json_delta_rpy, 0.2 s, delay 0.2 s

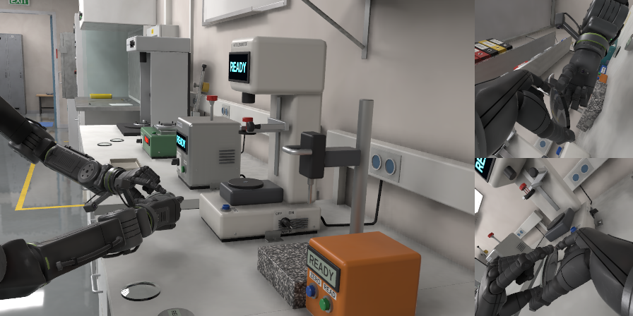R 506 -11 108, 3 100 -7, 100 -3 0, 60, tips 12 -11 103, 13 86 105, 5 37 62, -8 34 55, -18 34 49. L 503 -4 107, 72 -50 -49, -5 66 -75, 45, tips 13 0 105, 13 -78 105, 5 -37 56, -8 -34 51, -18 -33 46. Camera 325 -1039 408, 32 93 -19, 95 -32 3

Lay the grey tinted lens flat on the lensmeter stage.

{"right": {"position": {"x": -1.5, "y": -14.7, "z": 1.1}}, "left": {"grip": 0.37}}
